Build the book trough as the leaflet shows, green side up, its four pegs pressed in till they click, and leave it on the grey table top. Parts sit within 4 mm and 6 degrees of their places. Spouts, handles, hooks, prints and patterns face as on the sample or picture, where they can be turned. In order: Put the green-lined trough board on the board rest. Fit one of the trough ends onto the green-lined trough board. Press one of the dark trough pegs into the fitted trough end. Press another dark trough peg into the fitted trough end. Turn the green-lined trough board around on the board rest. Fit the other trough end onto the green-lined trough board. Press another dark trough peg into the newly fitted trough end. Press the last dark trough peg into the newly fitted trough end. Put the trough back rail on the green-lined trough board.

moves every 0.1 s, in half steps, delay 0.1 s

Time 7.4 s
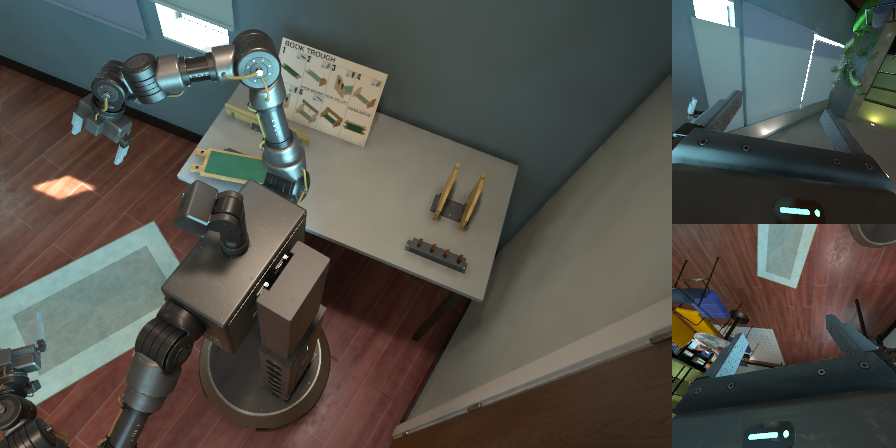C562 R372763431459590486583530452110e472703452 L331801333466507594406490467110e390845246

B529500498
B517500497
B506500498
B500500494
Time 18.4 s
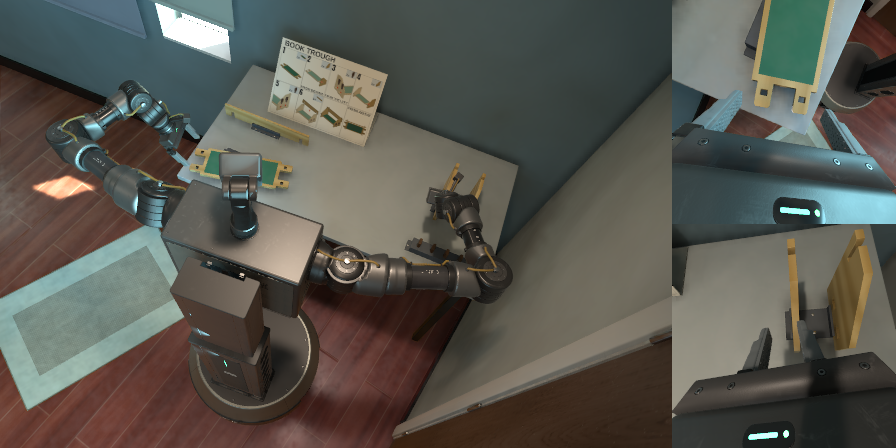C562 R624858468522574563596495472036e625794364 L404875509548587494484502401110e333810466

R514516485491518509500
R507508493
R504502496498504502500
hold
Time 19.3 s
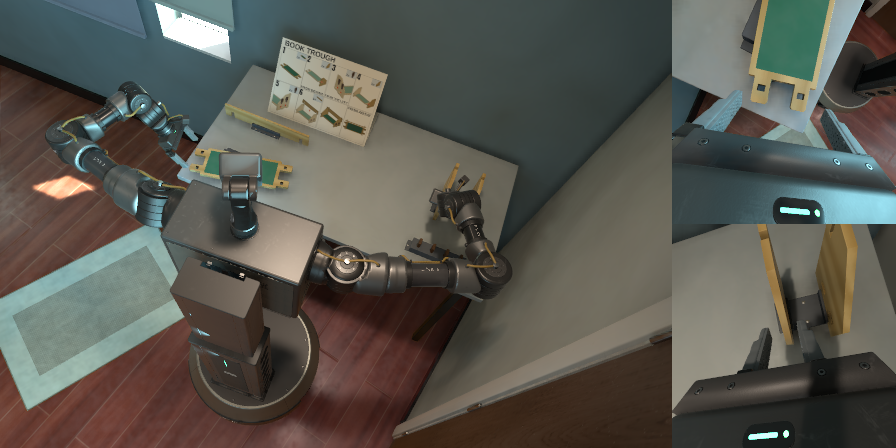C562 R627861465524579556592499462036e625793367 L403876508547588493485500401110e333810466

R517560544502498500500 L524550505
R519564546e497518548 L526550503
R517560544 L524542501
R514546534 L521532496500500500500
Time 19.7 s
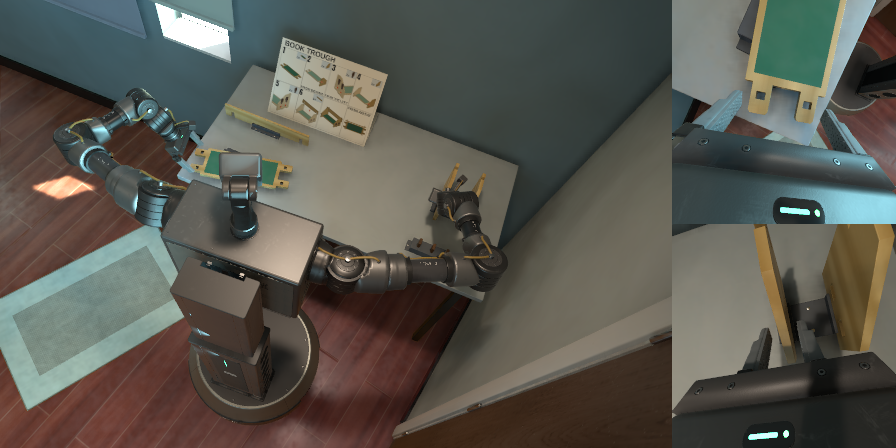C562 R630872473523579557593499462036e624797375 L407885509547588493485500401110e336815468

R509536523 L517524496
R506522515 L510516497
R505512511 L506510499
R502506504
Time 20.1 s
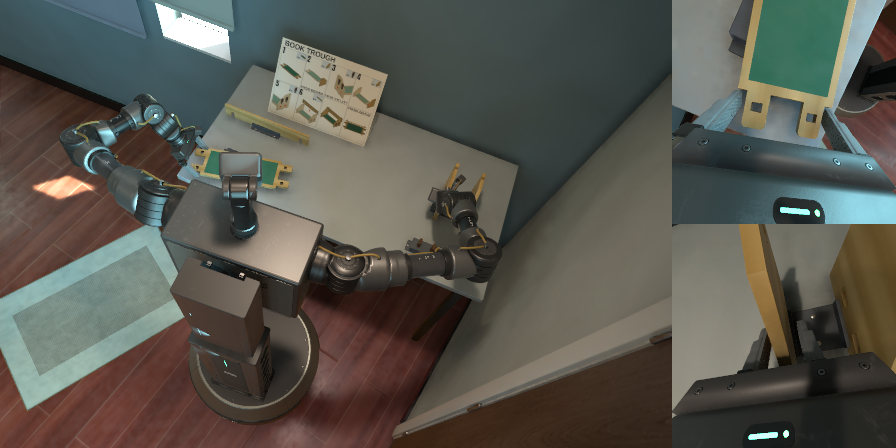C562 R632880479524579557593499462036e623800382 L411891508547588493485500401110e338819469

hold
hold
R500498500500500500464 L500500500500500500460
L502500500500500500460
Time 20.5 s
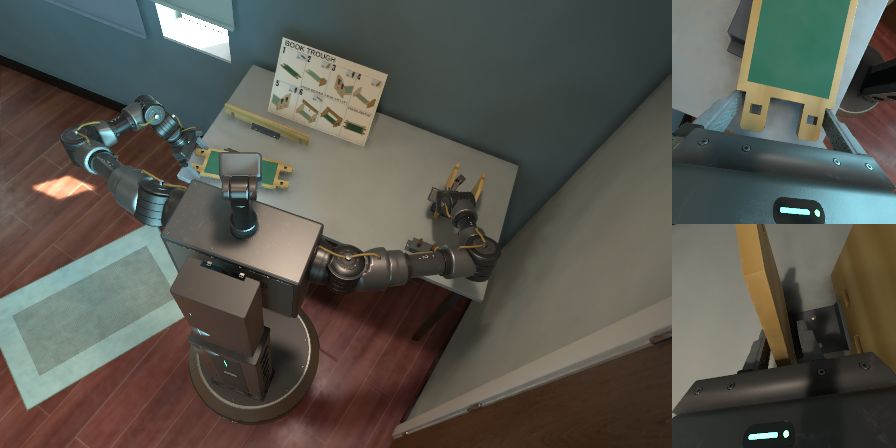C562 R633880479524579557593499463036e623801382 L411891508547588493485500401110e338819469

L502500500500500500460
L500500500500500500490
L500500500500500500490
L500500500500500500490
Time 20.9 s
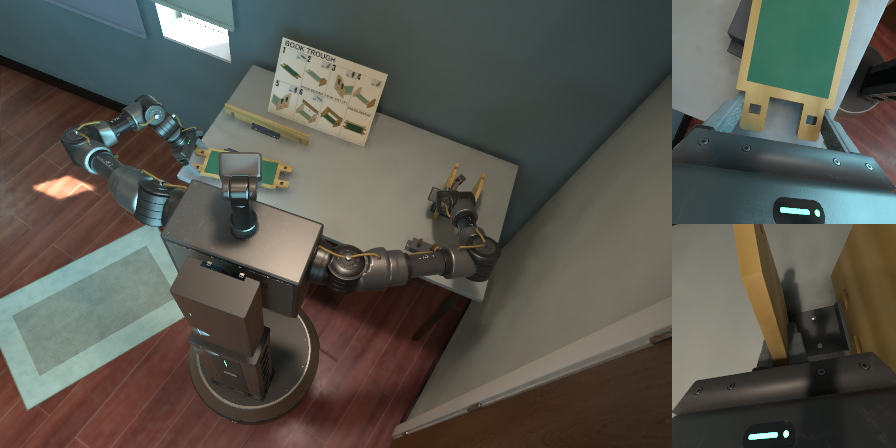C562 R633880479524579557593499463011e623801382 L411891508547588493485500401096e338819469

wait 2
R500496500 L500492500
R500490500 L502482498
R500480498 L514470498
R498472496 L533464494498502496500
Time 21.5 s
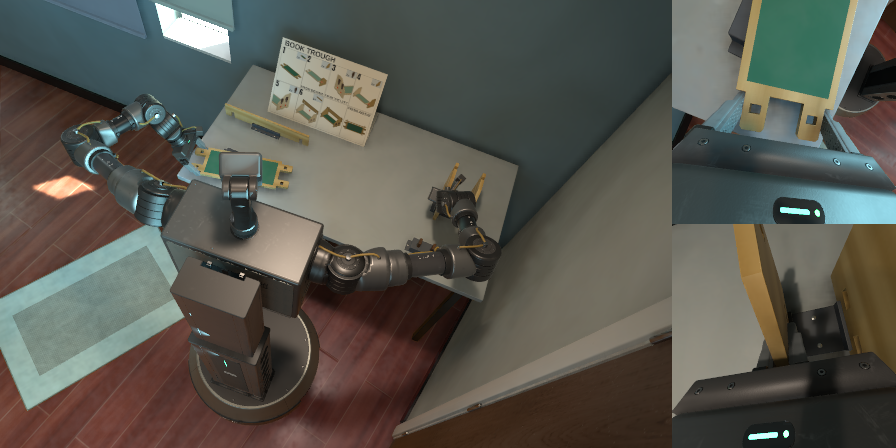C562 R633880479523579557593499463011e623800382 L411890508546588493485500401096e338819469

R490468485502498502500 L563468491499504494500
R481468472 L590478488498506496500e544514539
R470472458504498504500 L610486484e557512549
R466474448503500506500 L617490481498506496500e569514552
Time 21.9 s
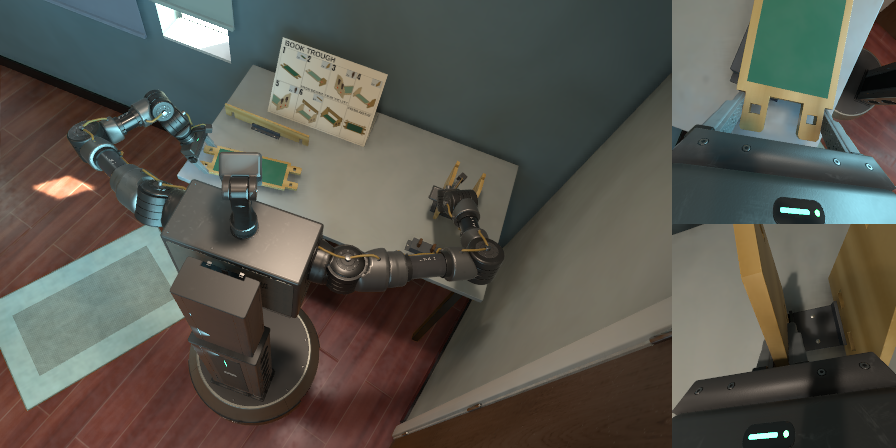C562 R631874477522579557593500463012e624798378 L422885507546588492483500401096e344820474

R460476445503500508500 L617492481499508494500e575518549
R460478447503498508500 L615494483499508494500e581512549
R459486455503498508500 L615494483500506496500e585506548
R462492464505498511500 L617494483500506496500e592506544
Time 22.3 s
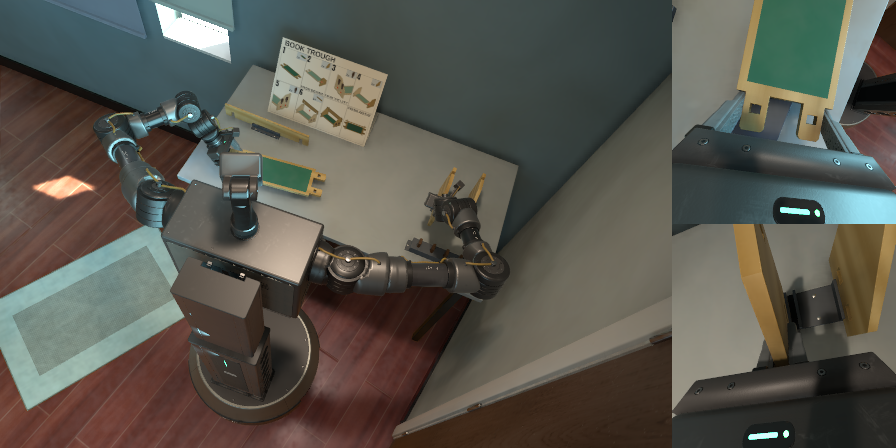C562 R624870466519579559593505464011e625796367 L445884504546588489479499402096e359822485

R467504474505498513500 L617494481498506496500e596510539
R472512483505498513500 L617494483499506494500e599508533
R476524495507498513500 L617492483501506494500e601496531
R481530504506498515500 L615492483498506496500e604488528
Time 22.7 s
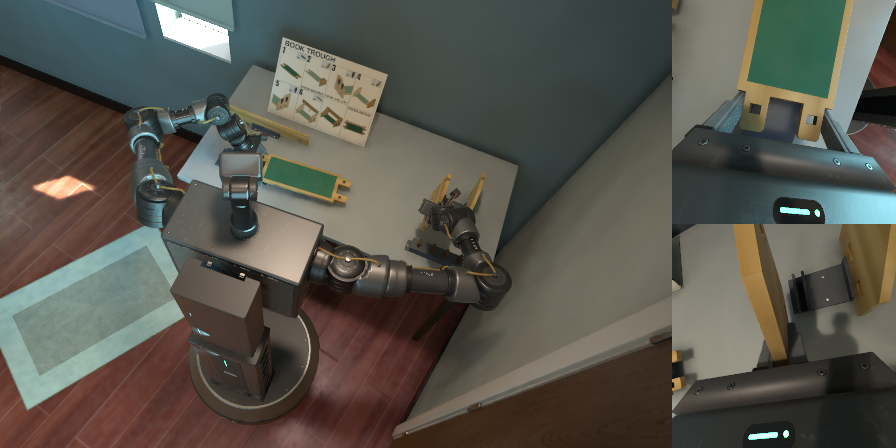C562 R617870460512578561593514465011e625797360 L469883501546588488475500403096e379823494

R485534508506498517500 L612492484498506496500
R483532512508498517500 L615494483498506496500
R479526512508500517500 L617494483500506496500
R475518511508500517500 L617492483500506496500
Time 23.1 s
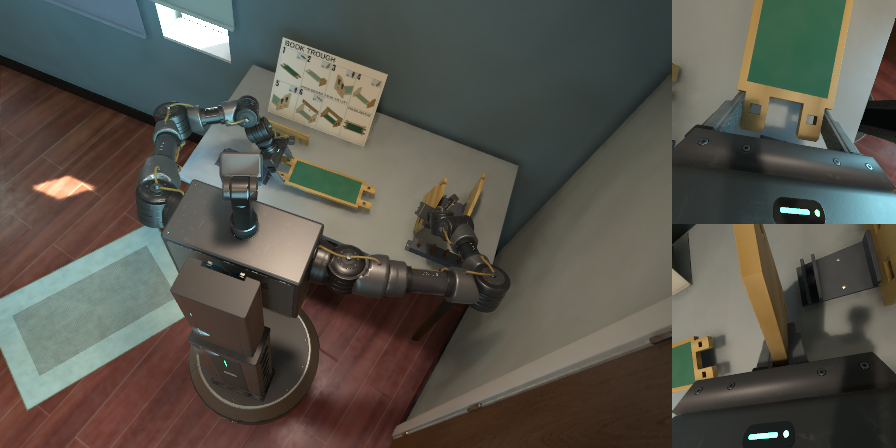C562 R613876462502576565591525467011e624799360 L492883498545588486471499404096e401822499

R479508510507500513500 L613492482501506494500
R483504506505500509500 L609496482499506494500
R492500503502500504500 L592502486498506496500
L572508490
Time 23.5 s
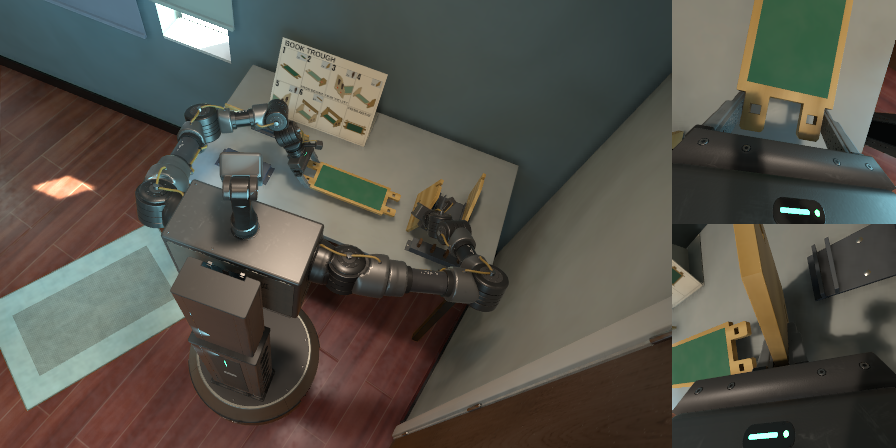C562 R609879464495573568588535468011e624801361 L515882495545588484467500405096e424820498

L545508495
L521506496
R498496498 L506502499
hold
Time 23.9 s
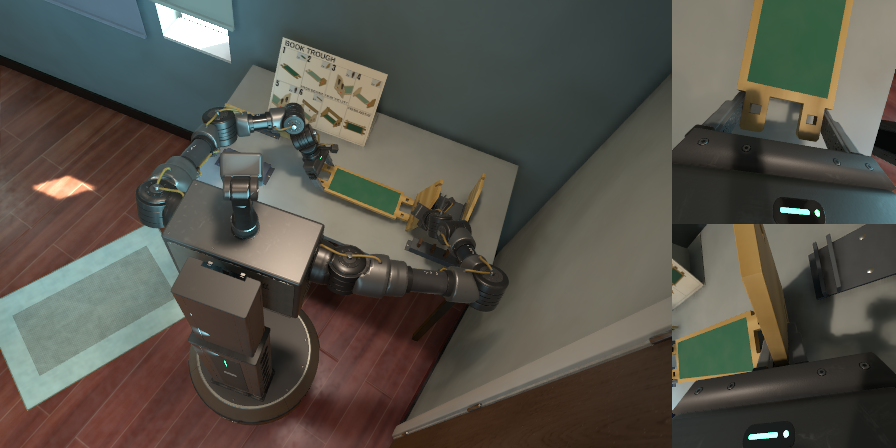C562 R609880464495574568588536468011e624801362 L526884493544588484466500406096e435820495

hold
hold
R500498502 L500498500497500492500
L498498500497500490500
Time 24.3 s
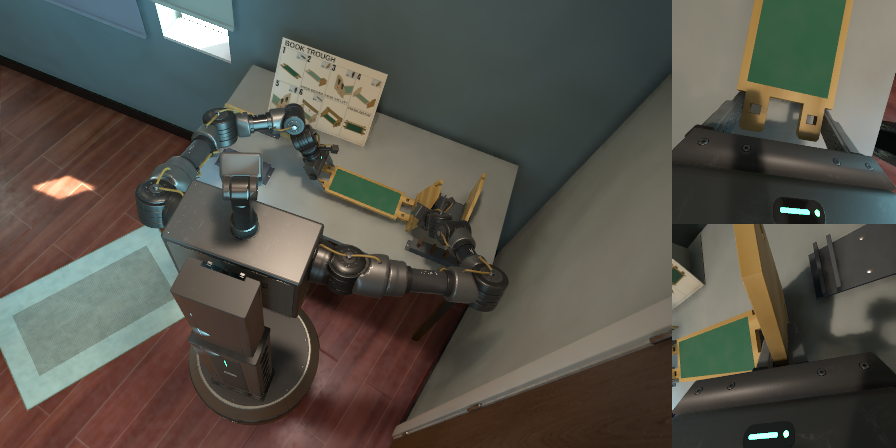C562 R609880464495574568588536468011e624801361 L526884493545588484466500406096e435820495

R500498504500500500500 L498498500495500487500
L500496498495500487500
hold
hold
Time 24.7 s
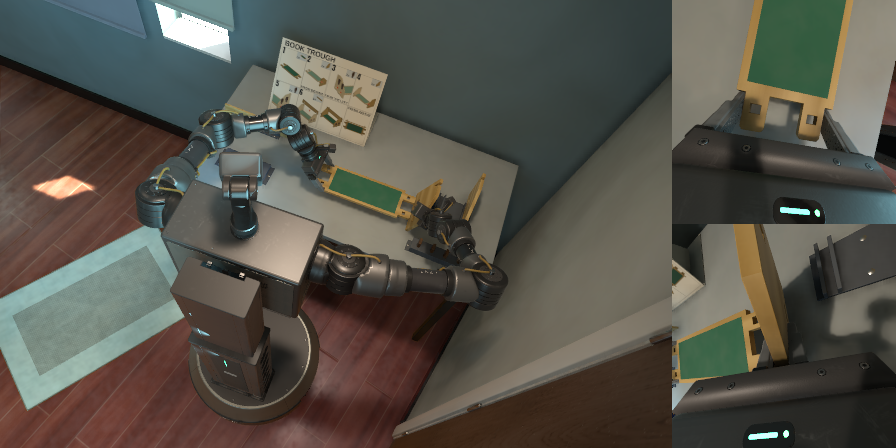C562 R609880465495574567588536468011e624801362 L526884493550585482466500406096e432823495

R500496500500500500500
hold
hold
R492494501
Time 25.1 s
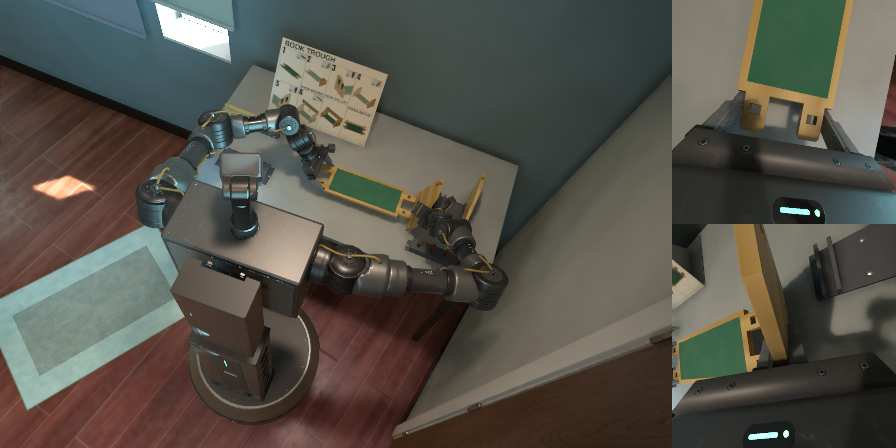C562 R609879465494574567588536468011e624801362 L526884493550584482466500406096e431823495

R483490504
R481488504498500500500
R485490504
R492492503
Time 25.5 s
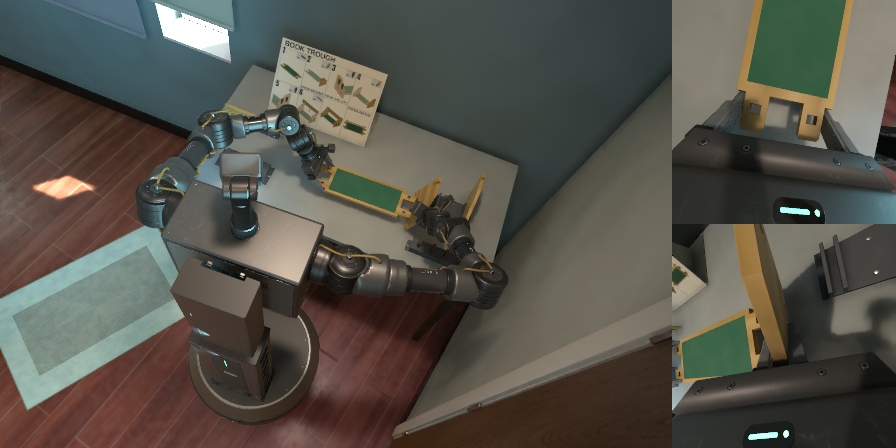C562 R607878465494574567588536468011e624801363 L526884493550584482466500406096e431823495

R498492502
R500490498
R500488498500500498500
R496488500495500487500
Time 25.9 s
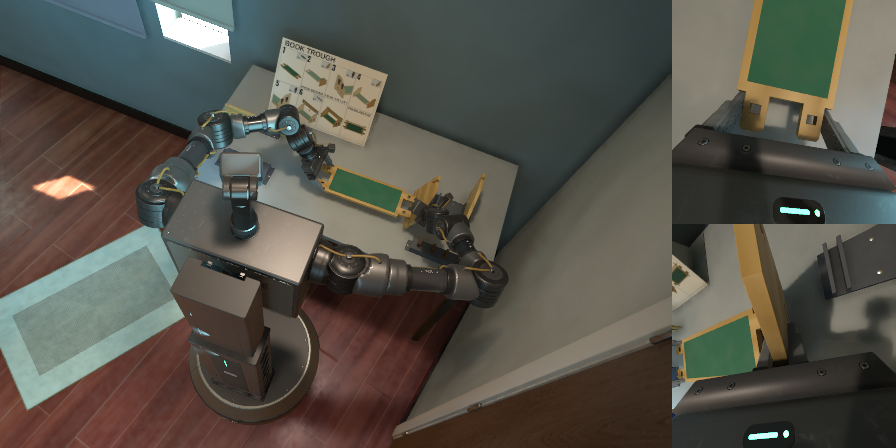C562 R606877466495575566588535468011e625800364 L526884493551584481466500406096e431823495

R492490503491500475500e503488530
R487494505488498466500
R487496505488498466500
R483498504489500471500 L500498500
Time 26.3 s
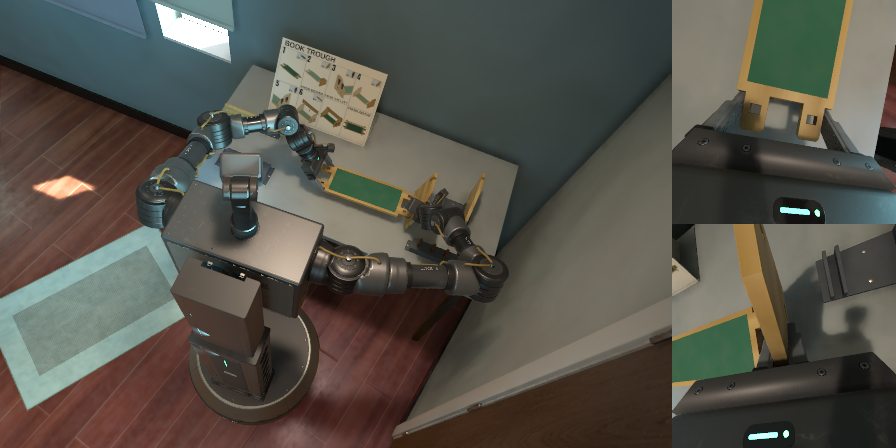C562 R605875466506578563592520466011e625799368 L526884493552583481466500406096e431824495

R481500506492500477500
R479502508496498485500
R479502508497498492500
hold
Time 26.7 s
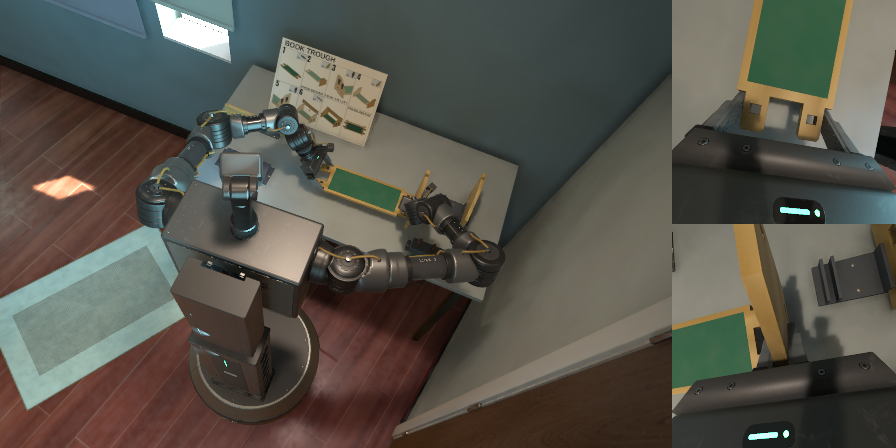C562 R603876467520579557594501465011e624798378 L525884494551584481466500406096e430824496

hold
R488496503
hold
hold
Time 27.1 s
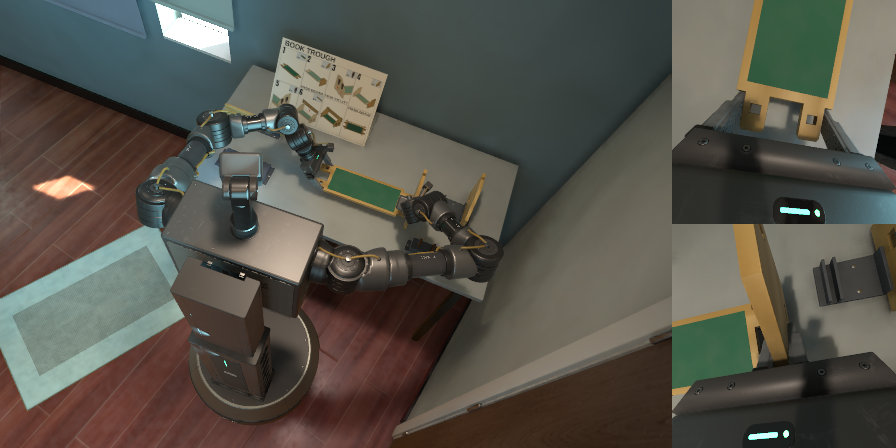C562 R602876467522579556594498466012e624798381 L525884494551584481466500406096e430823496

R483498506
R479498508
R475498507
R473498507
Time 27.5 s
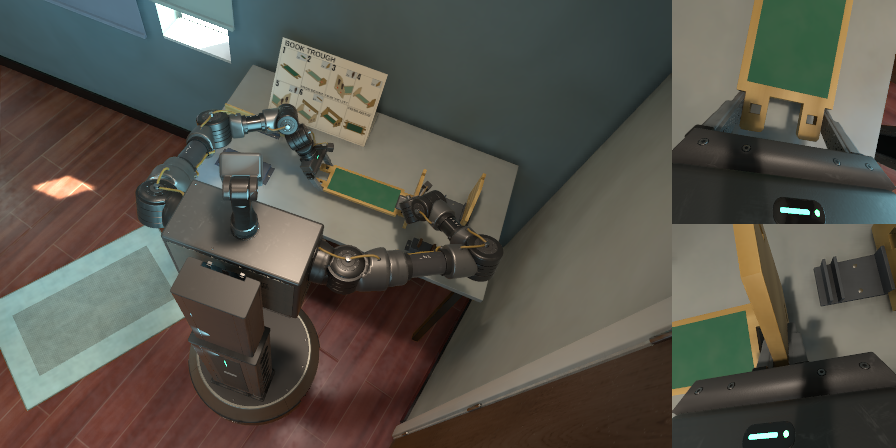C562 R602876468523579556594498465012e624798382 L525884494551584481466500406096e430823496

hold
R483496506
hold
hold
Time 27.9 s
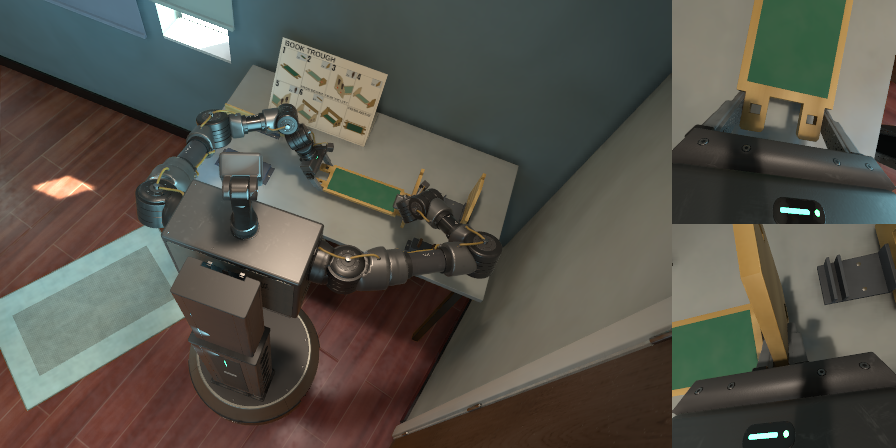C562 R600876468523579556594497465012e623798384 L525884494550584481466500406096e430823496

hold
R477498506
R471498509
R462496512
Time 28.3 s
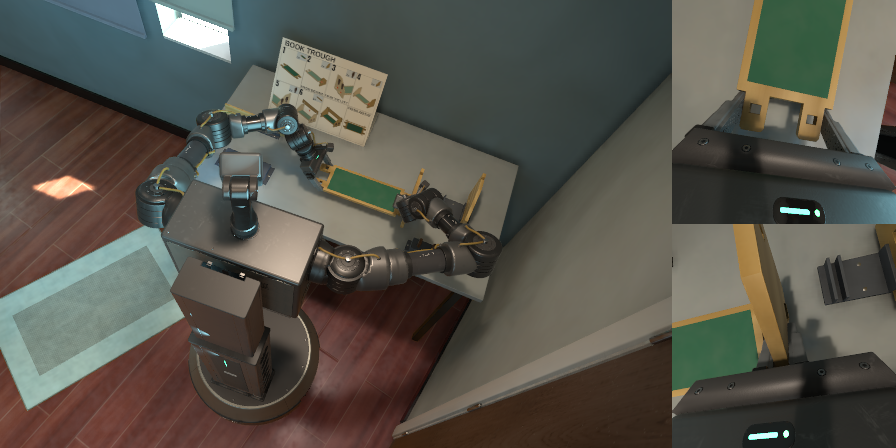C562 R600876468523579556593498465012e623798385 L525884494551584481466500406096e430823496

R458496513
R458496513
R460496512
R467496510
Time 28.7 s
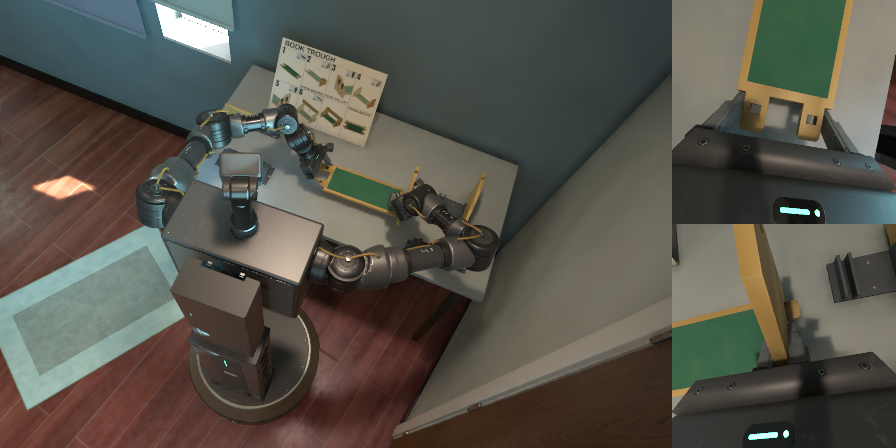C562 R595876470523579556594497465012e622799390 L525884494551584481466500406096e430823496

hold
R492496501
R506496497e507496473
R509498495
